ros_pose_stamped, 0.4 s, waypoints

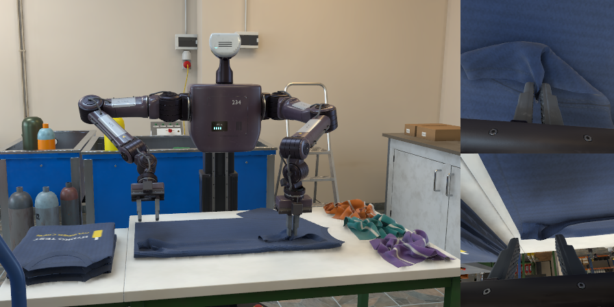R 446 -322 885, 70 0 -72, 0 100 0, 45. L 549 141 843, -11 0 -99, 0 100 0, 9. Base. Camera 2030 -337 1349, -97 18 -16, 18 98 0
right_pose: {position: {x: 0.4461, y: -0.3224, z: 0.8849}, orientation: {x: 0.001, y: 0.926, z: 0.001, w: 0.376}}
right_gripper: {position: 0.0453}
left_pose: {position: {x: 0.5489, y: 0.1414, z: 0.8426}, orientation: {x: 0.001, y: -0.999, z: 0.000, w: 0.054}}
left_gripper: {position: 0.0087}
base: {forward: 0.0000, left: 0.0000, turn_left: 0.000}

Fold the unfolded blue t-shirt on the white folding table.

right_pose: {position: {x: 0.4462, y: -0.3226, z: 0.8847}, orientation: {x: 0.001, y: 0.926, z: 0.001, w: 0.377}}
left_pose: {position: {x: 0.5486, y: 0.1418, z: 0.8449}, orientation: {x: 0.001, y: -0.999, z: 0.000, w: 0.044}}
left_gripper: {position: 0.0013}
base: {forward: -0.0001, left: 0.0000, turn_left: 0.000}
